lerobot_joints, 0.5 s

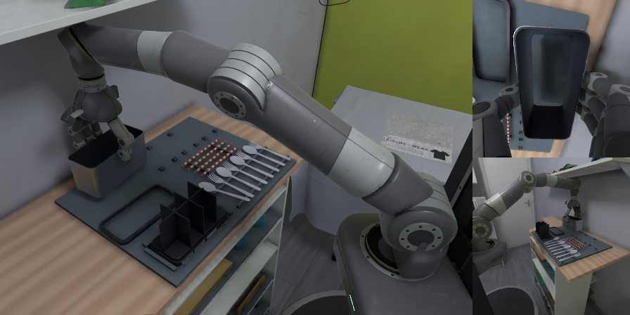R joints 12 52 -30 50 -6 98 -36, 710 -302 117, 1 -1 -100, 87 -49 1, 84, tips 0 -57 176, 30 50 178, 0 49 178, -30 49 178. Torso joints 566. Base. Camera 404 475 681, -3 -80 -60, -100 2 2
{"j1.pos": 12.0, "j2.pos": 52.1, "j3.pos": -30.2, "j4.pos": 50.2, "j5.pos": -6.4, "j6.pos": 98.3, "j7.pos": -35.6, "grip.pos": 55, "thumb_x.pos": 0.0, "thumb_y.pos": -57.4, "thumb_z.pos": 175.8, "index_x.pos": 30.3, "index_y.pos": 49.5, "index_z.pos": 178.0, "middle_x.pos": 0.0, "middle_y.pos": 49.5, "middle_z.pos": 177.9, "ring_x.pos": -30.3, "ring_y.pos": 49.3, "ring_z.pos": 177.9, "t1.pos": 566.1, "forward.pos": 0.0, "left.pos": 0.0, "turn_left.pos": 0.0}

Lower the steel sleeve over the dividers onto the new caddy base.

{"j1.pos": 7.7, "j2.pos": 44.5, "j3.pos": -31.2, "j4.pos": 63.6, "j5.pos": -4.0, "j6.pos": 88.6, "j7.pos": -32.2, "grip.pos": 45, "thumb_x.pos": 0.0, "thumb_y.pos": -31.9, "thumb_z.pos": 172.8, "index_x.pos": 30.3, "index_y.pos": 34.9, "index_z.pos": 176.2, "middle_x.pos": 0.0, "middle_y.pos": 35.8, "middle_z.pos": 175.9, "ring_x.pos": -30.3, "ring_y.pos": 35.7, "ring_z.pos": 176.1, "t1.pos": 566.2, "forward.pos": 0.0, "left.pos": 0.0, "turn_left.pos": 0.0}
